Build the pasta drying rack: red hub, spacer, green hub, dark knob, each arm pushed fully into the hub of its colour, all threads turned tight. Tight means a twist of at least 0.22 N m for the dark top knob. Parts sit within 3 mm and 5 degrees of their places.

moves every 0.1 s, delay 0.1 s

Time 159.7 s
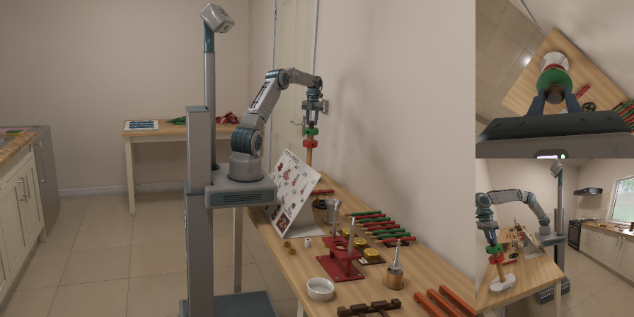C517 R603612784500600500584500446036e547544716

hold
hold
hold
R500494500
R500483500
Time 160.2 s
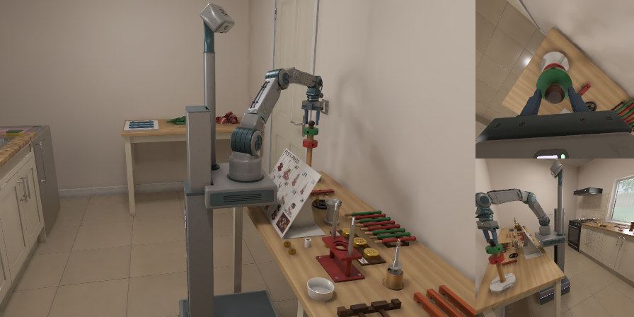C517 R603611784500600500583500444052e547544716

R502474494500496500500
R505472485500489500500
R509479469501480500500
R514491453501474500500
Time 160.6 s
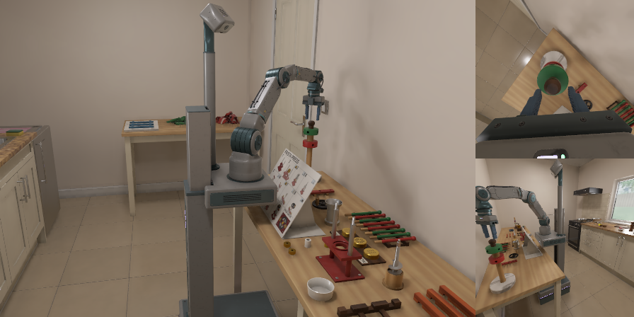C517 R604603781500600500587500450052e547542714

R518503441501471500476
R520512438501471500500
R519518439502472500500
R519522440502473500500
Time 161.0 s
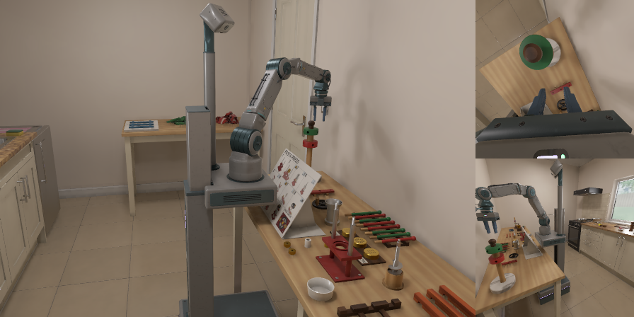C517 R611604756500600502600501491028e547527695

R518525441502474500500
R518528442501474500500
R517531444501475500500
R517533444502475501500
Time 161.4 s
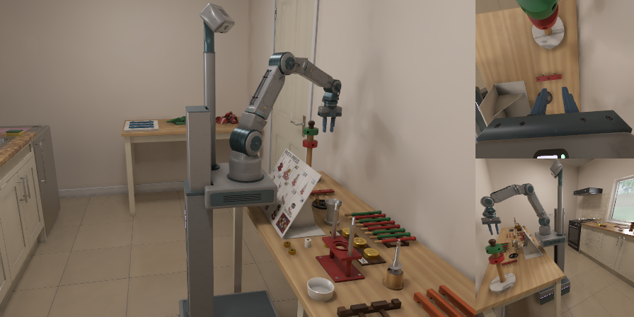C517 R618615732499600505596500528028e550523684

R517535445502476501500
R517536446502476501500
R516538448501476502500
R516540449501476502500
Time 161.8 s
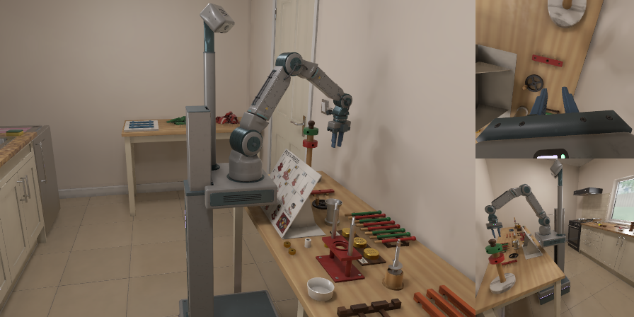C517 R623627712496600507584500555028e556524677

R516541450502476502500
R515542451502476502500
R515543451502476502500
R515544452501475502500
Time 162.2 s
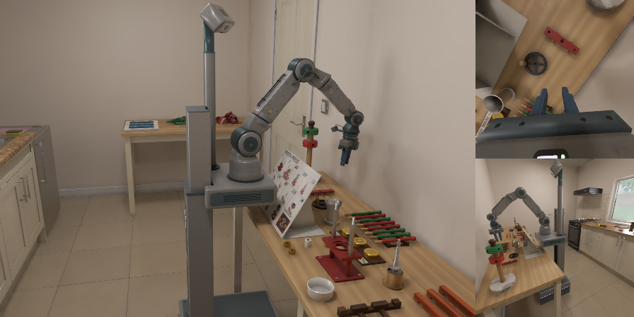C517 R630646689490599507557500582028e572533666

R516545453501474502500
R515546454501472503500
R516545454501470503500
R516544456500468503500
